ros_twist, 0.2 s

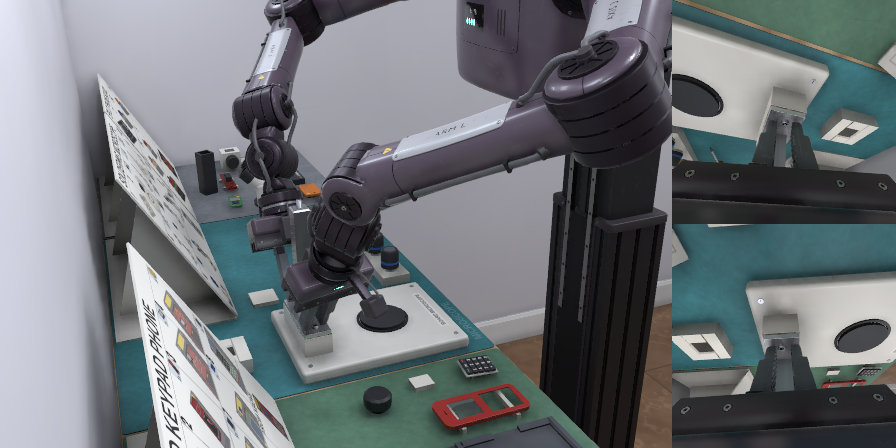R 449 11 72, -1 49 -87, -100 -3 0, 16. L 451 93 72, 11 -48 -87, 98 22 0, 16. Base. Camera 686 957 595, -28 -88 -39, -95 32 -4

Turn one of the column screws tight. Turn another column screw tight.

right_twist: {linear: {x: -0.005, y: -0.001, z: -0.001}, angular: {x: 0.03, y: 0.02, z: 2.13}}
right_gripper: {position: 0.016}
left_twist: {linear: {x: 0.006, y: -0.003, z: 0.002}, angular: {x: -0.01, y: -0.02, z: 2.12}}
left_gripper: {position: 0.016}
cmd_vel: {linear: {x: 0.000, y: 0.000}, angular: {z: 0.00}}
